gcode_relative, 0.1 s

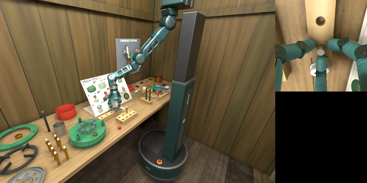R 245 422 824, 0 0 -100, 87 -50 0, 24, tips 0 -20 152, 18 10 153, -17 10 152. Base. Camera -443 964 1352, 59 -70 -40, -76 -65 1

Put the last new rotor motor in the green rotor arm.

G91 G1 X0.0 Y0.0 Z0.0 A0.0 B0.0 C0.0 S18.3
M100 (thumb) 0.0 3.2 -0.1
M100 (index) -2.0 -1.6 0.0
M100 (middle) 2.9 -1.1 -0.1
